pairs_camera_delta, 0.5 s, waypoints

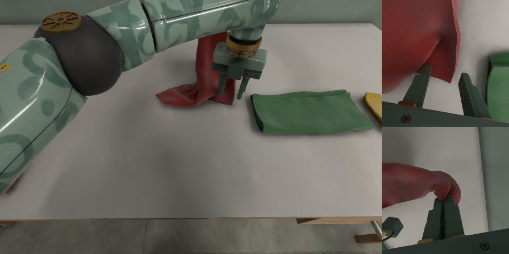R 85 -338 400, 0 8 100, -1 -100 8, 3. L 108 -96 474, 0 58 81, 95 26 -18, 40. Base. Head 0 54. Camera 1164, 0 -58 -81

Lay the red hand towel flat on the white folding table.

R: position x=+0 y=+0 z=+0 rotation rx=+0.1 ry=+0.0 rz=+0.0 grip=-1 | L: position x=-2 y=+8 z=+21 rotation rx=+0.1 ry=+0.0 rz=-0.1 | base forward=+0 left=+0 turn_left=+0.0 | head pan=+0.0 tilt=+0.1
